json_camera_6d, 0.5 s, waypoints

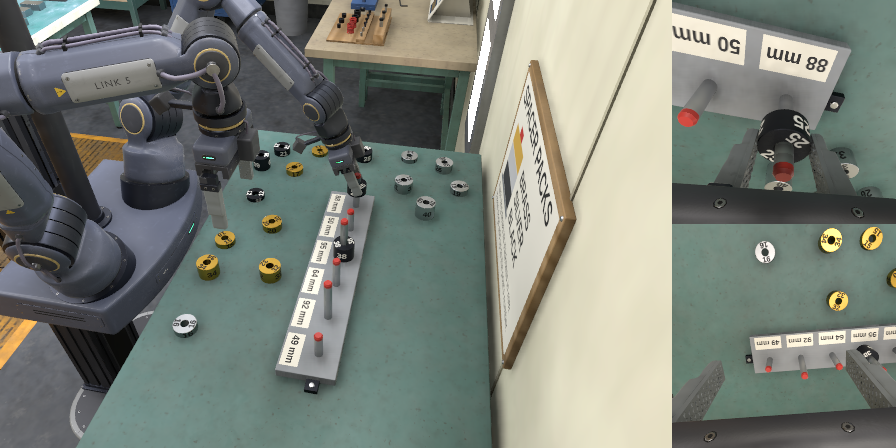R -156 -44 771, -1 74 67, 19 -66 73, 110. L 49 -95 1186, 35 71 61, 6 -67 74, 45. Base. Camera 1666, 1 -74 -67
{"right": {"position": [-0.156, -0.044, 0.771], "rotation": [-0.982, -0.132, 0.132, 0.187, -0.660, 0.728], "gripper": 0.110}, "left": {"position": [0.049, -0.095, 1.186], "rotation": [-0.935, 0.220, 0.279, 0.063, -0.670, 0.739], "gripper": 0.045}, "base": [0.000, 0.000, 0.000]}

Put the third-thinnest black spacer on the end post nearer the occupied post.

{"right": {"position": [-0.156, -0.044, 0.771], "rotation": [-0.982, -0.132, 0.132, 0.187, -0.660, 0.727], "gripper": 0.110}, "left": {"position": [0.049, -0.063, 1.215], "rotation": [-0.934, 0.221, 0.281, 0.064, -0.669, 0.740], "gripper": 0.064}, "base": [0.000, 0.000, 0.000]}
